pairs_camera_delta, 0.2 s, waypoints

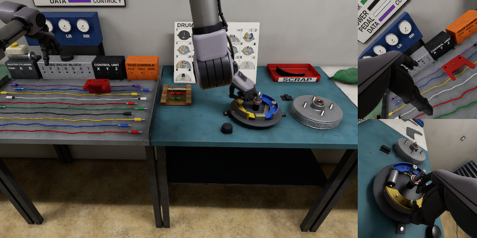R 257 -76 984, 1 77 63, 93 22 -29, 16, tips 16 25 109, 23 68 110, 5 43 74, -11 40 66, -27 38 59. L -522 -259 993, 1 78 63, -3 63 -78, 96, tips 15 12 123, 26 -105 124, 5 -106 125, -16 -106 122, -40 -102 103. Base. Camera 635, -1 -78 -63

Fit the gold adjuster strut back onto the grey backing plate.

R: position x=-1 y=-29 z=-23 rotation rx=+0.0 ry=-0.1 rz=+0.0 thumb thumb_x=+0 thumb_y=+0 thumb_z=+0 index index_x=+0 index_y=-1 index_z=+0 middle middle_x=+0 middle_y=+0 middle_z=+0 ring ring_x=+0 ring_y=+0 ring_z=+0 little little_x=+0 little_y=+1 little_z=+0 | L: position x=+0 y=+0 z=+0 | base forward=+0 left=+0 turn_left=+0.0
